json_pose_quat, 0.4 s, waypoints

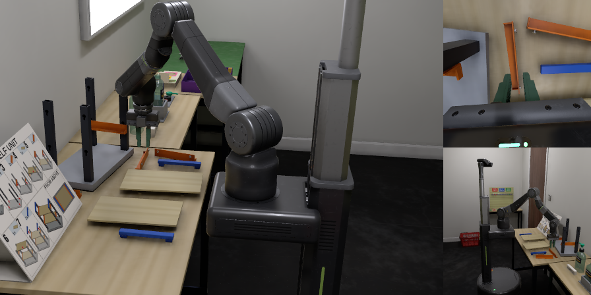R 460 -461 861, 0 0 -100, -100 -2 0, 20. Base. Camera 37 1530 1669, 7 -92 -37, -100 -8 3
{"arm": {"position": [0.460, -0.461, 0.861], "rotation": [0.002, -0.714, 0.700, 0.001], "gripper": 0.020}, "base": [0.000, 0.000, 0.000]}

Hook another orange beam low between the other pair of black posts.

{"arm": {"position": [0.460, -0.459, 0.805], "rotation": [0.001, -0.715, 0.699, 0.001]}}
